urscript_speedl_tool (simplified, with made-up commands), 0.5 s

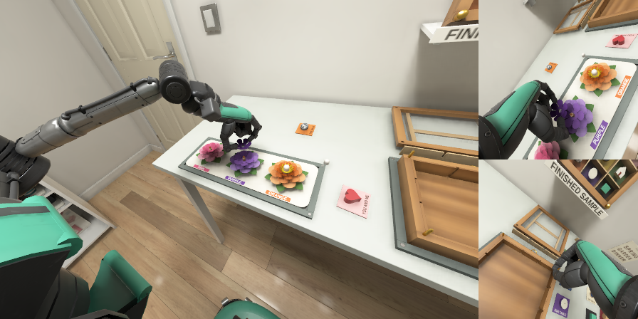R 468 195 141, 0 100 -1, 51 0 86, 0, tips 14 42 123, 19 52 125, 6 44 68, -10 41 61, -21 40 55. L -30 273 339, 0 100 0, -85 0 -52, 20, tips 17 -22 106, 17 -70 108, 6 -44 69, -10 -41 61, -22 -40 55. Base. Head 31 30. Camera 1165, -10 69 72, 99 15 0

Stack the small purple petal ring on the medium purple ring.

right: speedl(in_tool([0.000, 0.000, 0.000, 0.00, 0.00, 0.00]), a=5)
right: rq_move(255)
right: set_thumb([0.000, 0.000, 0.000])
right: set_index([0.000, 0.000, 0.000])
right: set_middle([0.000, 0.000, 0.000])
right: set_ring([0.000, 0.000, 0.000])
right: set_little([0.000, 0.000, 0.000])
left: speedl(in_tool([0.014, 0.012, 0.011, 0.03, 0.12, 0.02]), a=5)
left: rq_move(210)
left: set_thumb([0.000, 0.000, 0.000])
left: set_index([0.000, 0.000, 0.000])
left: set_middle([0.000, 0.000, 0.000])
left: set_ring([0.000, 0.000, 0.000])
left: set_little([0.000, 0.000, 0.000])
set_base([0.000, 0.000, 0.000])
set_head([0.00, 0.00])
